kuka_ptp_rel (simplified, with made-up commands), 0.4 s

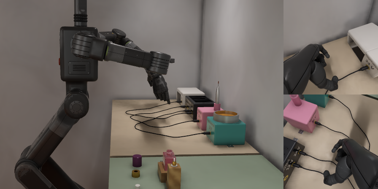R joints 78 3 -93 90 -121 102 14, 451 54 116, 43 34 -84, -8 -91 -41, 39, tips 14 10 115, 15 84 116, 7 43 74, -10 41 64, -22 39 59. L joints 99 56 -124 111 -135 85 -18, 480 380 115, 41 -2 -91, -4 -100 0, 40, tips 15 -9 115, 15 -84 116, 6 -44 74, -10 -40 65, -22 -40 58. Torso joints 333. Base. Camera 29 -1675 484, 15 97 -19, 99 -16 1

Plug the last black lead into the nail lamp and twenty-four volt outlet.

R: PTP_REL {A1 3.42, A2 0.24, A3 -2.76, A4 3.28, A5 4.08, A6 -1.16, A7 3.87}
R: GRIP(39.3)
R: SET_thumb({thumb_x 1.2, thumb_y 0.0, thumb_z 0.2})
R: SET_ring({ring_x 0.0, ring_y 0.0, ring_z 1.0})
R: SET_little({little_x 0.8, little_y -0.2, little_z 1.1})
L: PTP_REL {A1 1.30, A2 2.23, A3 -0.28, A4 3.25, A5 -0.30, A6 1.47, A7 -0.02}
L: GRIP(39.2)
L: SET_little({little_x 0.6, little_y 1.1, little_z 2.0})
